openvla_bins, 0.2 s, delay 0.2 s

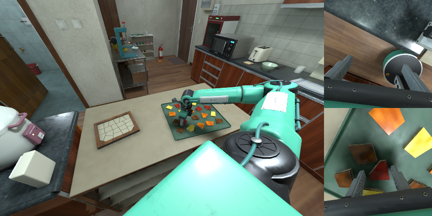R 151 91 767, 0 74 67, 47 -60 65, 56. L -639 283 239, 0 74 67, 79 -41 45, 110. Base. Head -37 42. Camera 1428, 0 -74 -67

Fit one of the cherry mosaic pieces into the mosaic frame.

129 128 128 128 128 128 38 128 128 128 128 128 128 255 128 128 128 128 128
